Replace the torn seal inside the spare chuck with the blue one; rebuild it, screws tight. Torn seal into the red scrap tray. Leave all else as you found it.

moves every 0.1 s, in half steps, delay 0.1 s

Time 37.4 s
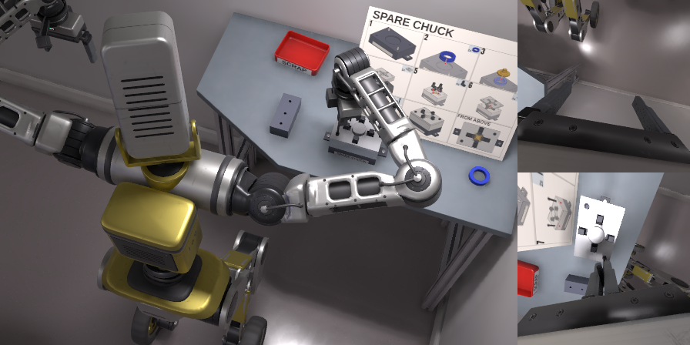C562 R545818453500600500502500400004e574772388 L384795488500600500405500531110e332759442

R499502497500558500500
R499504497500530500500
R501506498500506500500
R500506500500494500500
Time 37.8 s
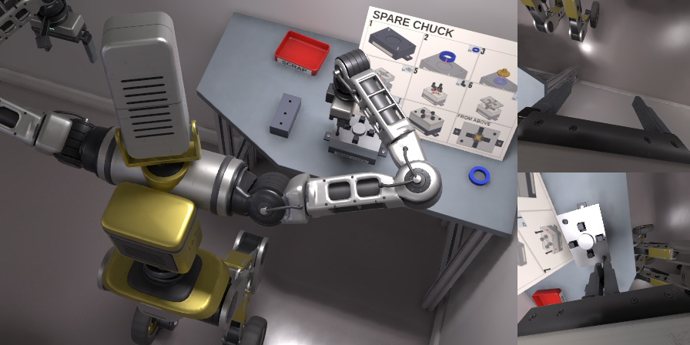C562 R545818453499600500466500406004e574771387 L384795488500600500405500531110e332759442

R500506500500492500500
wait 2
R500500500
hold
R500500500498496499500
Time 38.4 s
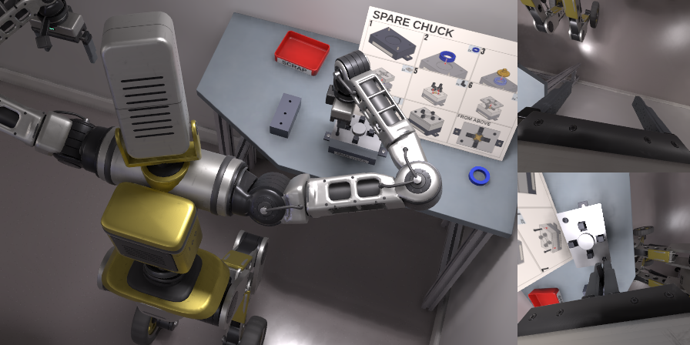C562 R545819453499600500469500405004e574772387 L383795488500600500405500531110e332759442

R501500503498476499500
R501500503500450500500
R500500504500418500500
R499500506500396500500e501496503
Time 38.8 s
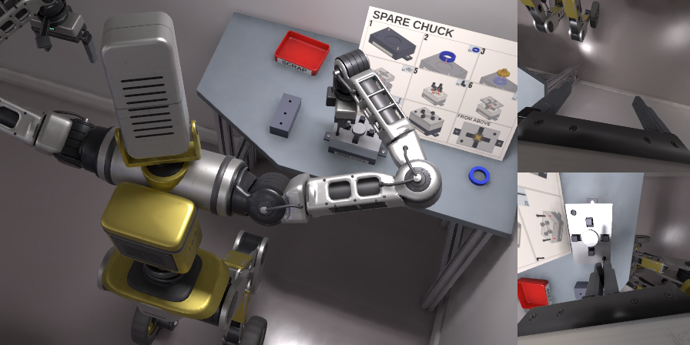C562 R545819453500600500497500400004e574772387 L384795488500600500405500531110e332759442

R497500505500388500500
R497500505500384500500
R495500504500384500500
R494500503500384500500e500500504
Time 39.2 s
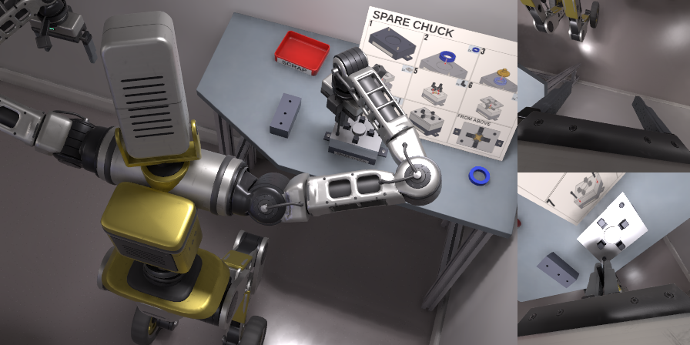C562 R545819455500600499574500433004e574772389 L383795488500600500405500531110e332759442

R495500502500384500500
R493500501499384502500
R494500499499384502500e502502501
R495500497500384500500
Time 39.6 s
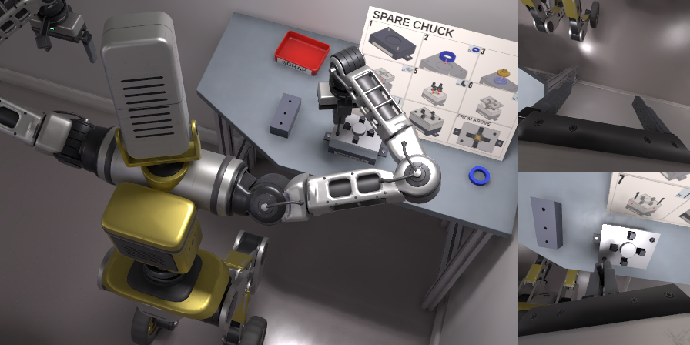C562 R543819455500600499599500516004e574773391 L384795488500600500405500531110e332759442

R496500495500384500500
R496500495499384502500e501504498
R497500494499386502500
R497500494500384500500
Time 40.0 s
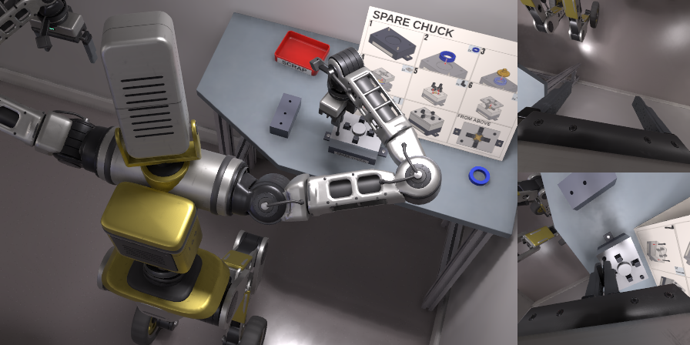C562 R542819454500600500550500587004e575773390 L383795488500600500405500531110e332759442

R499500493500384500500
R501500494500384500500e500504496
R503500495498384499500
R503498495498384499500
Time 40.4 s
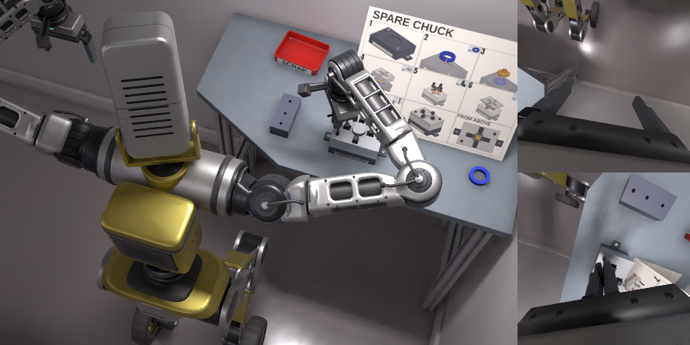C562 R542819453500600500464500593004e575775389 L383795488500600500405500531110e332759442

R505498496500384500500
R506498497500384500500e502504492
R506498497500384500500
R507498499500388500500
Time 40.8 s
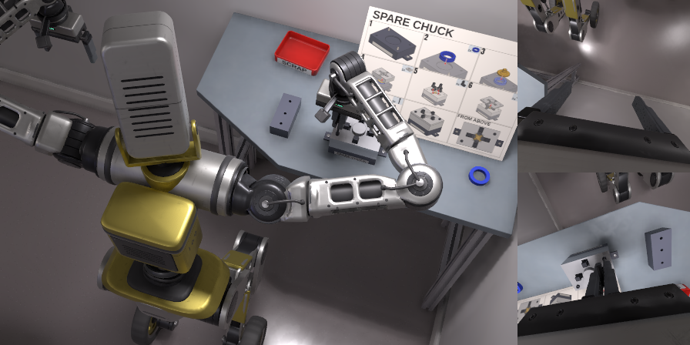C562 R543819452500600500402500520004e575777388 L383795488500600500405500531110e332759442

R504500500500410500500
R504498500501438498500
R502498501501476498500
R500494500500508500500
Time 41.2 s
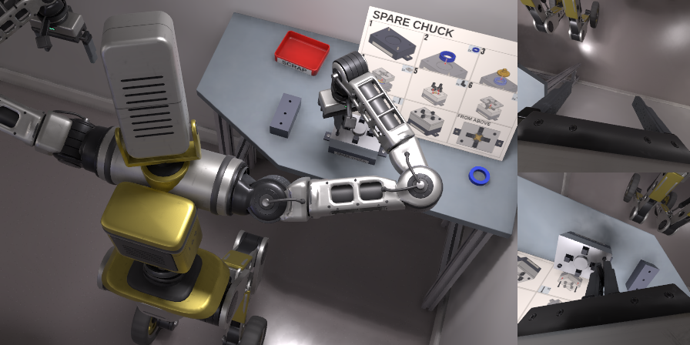C562 R544819452500600500404500473004e576778388 L383795488500600500405500531110e332759442

R500492500500516500500
R500492500500510500500e497490501
R498494499
hold
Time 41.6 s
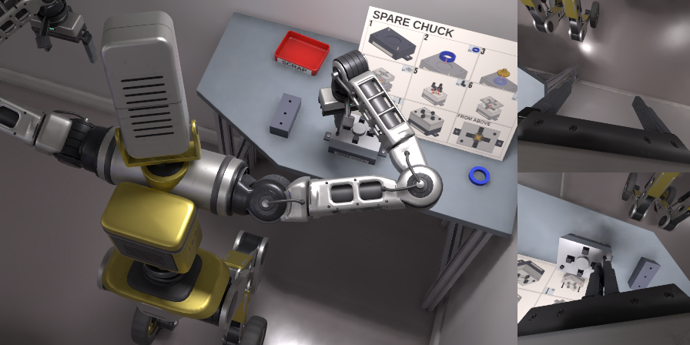C562 R544817452500600500402500481004e575777388 L383795488500600500405500531110e332759442

hold
hold
R500502500500520500500
R497502501500544500500
R496500500500576500500
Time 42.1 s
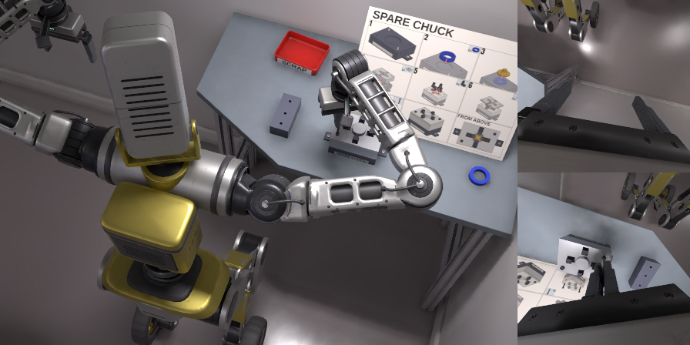C562 R544818452500600500401500487004e575777388 L383795488500600500405500531110e332759442

R495500502500602500500
R495500502500612500500e497488501
R495500504500616500500
R495498504500616500500
